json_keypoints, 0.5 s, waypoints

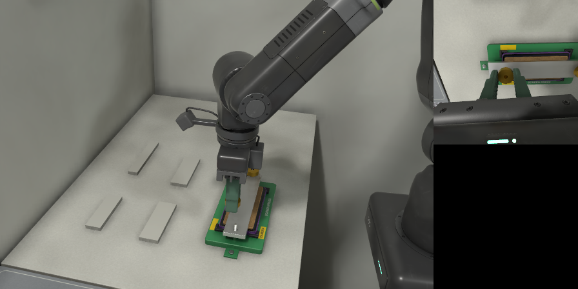R 444 48 80, 0 0 -100, -3 -100 0, 25. Camera 401 703 566, 10 -86 -50, -99 -13 3
{"arm": {"points": [444.6, 48.4, 200.2, 445.1, 70.4, 80.1, 443.8, 25.3, 80.3]}}

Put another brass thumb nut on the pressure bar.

{"arm": {"points": [434.7, 74.6, 187.4, 433.2, 89.5, 67.4, 436.8, 59.5, 67.4]}}
